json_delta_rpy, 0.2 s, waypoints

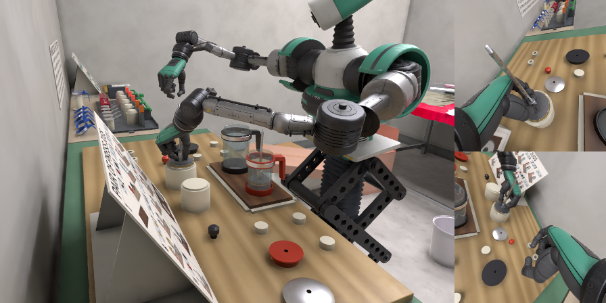R 511 -278 225, 0 0 -100, 77 64 0, 11, tips 18 28 107, 17 66 108, 7 43 74, -10 40 66, -21 39 59. L 569 -35 109, -23 -19 -95, -63 78 0, 8, tips 19 -33 125, 24 -57 126, 6 -55 123, -10 -43 57, -22 -41 52. Base. Camera 799 831 466, -38 -85 -36, -92 40 1

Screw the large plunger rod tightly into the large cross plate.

{"right": {"position": {"x": 1.0, "y": -0.3, "z": -0.4}, "rotation": {"roll": 0.0, "pitch": 0.1, "yaw": 0.0}, "thumb": {"thumb_x": -0.3, "thumb_y": -0.6, "thumb_z": -0.7}, "index": {"index_x": 0.4, "index_y": -0.5, "index_z": -0.3}, "middle": {"middle_x": 0.0, "middle_y": 0.1, "middle_z": 0.2}, "ring": {"ring_x": 0.0, "ring_y": 0.0, "ring_z": 0.1}, "little": {"little_x": 0.2, "little_y": 0.0, "little_z": 0.1}}, "left": {"position": {"x": -0.8, "y": -0.7, "z": -6.3}, "rotation": {"roll": -0.3, "pitch": 0.4, "yaw": -22.0}, "grip": 0.00, "thumb": {"thumb_x": -6.0, "thumb_y": -4.0, "thumb_z": -1.0}, "index": {"index_x": -0.5, "index_y": 2.7, "index_z": -1.0}, "middle": {"middle_x": 1.0, "middle_y": -3.0, "middle_z": 2.0}, "ring": {"ring_x": 0.0, "ring_y": 1.1, "ring_z": 1.2}, "little": {"little_x": 0.0, "little_y": 1.0, "little_z": 2.0}}, "base": {"forward": 0.0, "left": 0.1, "turn_left": 0.0}}
